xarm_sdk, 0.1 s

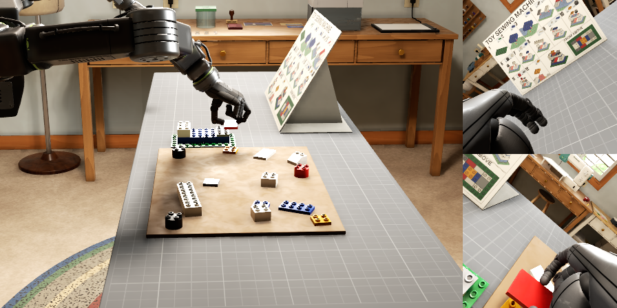R 589 -80 74, 5 4 -100, 96 -27 3, 17, tips 14 19 91, 14 58 92, 6 38 53, -9 35 47, -18 35 43. L 483 340 203, 0 0 -100, -100 1 0, 44, tips 13 -11 104, 20 -67 105, 5 -67 105, -9 -34 55, -18 -32 50. Base. Camera 75 -1644 565, 30 90 -32, 95 -31 0
right.set_servo_cartesian([589.2, -80.4, 73.9, 178.1, -2.9, 74.1])
right.set_gripper_position(176)
right.move_thumb(14.0, 18.7, 90.9)
right.move_index(14.5, 58.0, 91.6)
right.move_middle(5.5, 37.9, 52.6)
right.move_ring(-8.7, 35.3, 47.1)
right.move_little(-18.3, 35.2, 43.1)
left.set_servo_cartesian([483.1, 339.7, 202.5, 180.0, -0.2, -90.3])
left.set_gripper_position(461)
left.move_thumb(13.2, -10.9, 104.2)
left.move_index(20.2, -67.1, 105.5)
left.move_middle(5.4, -67.3, 105.2)
left.move_ring(-8.6, -34.1, 55.3)
left.move_little(-17.9, -32.4, 49.6)
base.move(0.0, 0.0, 0.0)

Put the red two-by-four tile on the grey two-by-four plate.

right.set_servo_cartesian([600.3, -9.5, 68.1, 177.9, -4.5, 74.1])
right.set_gripper_position(20)
right.move_thumb(13.7, 22.1, 89.9)
right.move_index(14.5, 52.5, 89.9)
right.move_middle(5.5, 37.9, 52.5)
right.move_ring(-8.8, 35.5, 46.8)
right.move_little(-18.0, 35.3, 43.1)
left.set_servo_cartesian([483.1, 339.8, 202.4, 180.0, -0.2, -90.3])
left.set_gripper_position(462)
left.move_thumb(13.1, -11.1, 104.2)
left.move_index(20.1, -67.5, 105.5)
left.move_middle(5.4, -67.4, 105.1)
left.move_ring(-8.7, -34.2, 54.9)
left.move_little(-17.6, -32.5, 49.0)
base.move(-0.1, 0.0, 0.0)
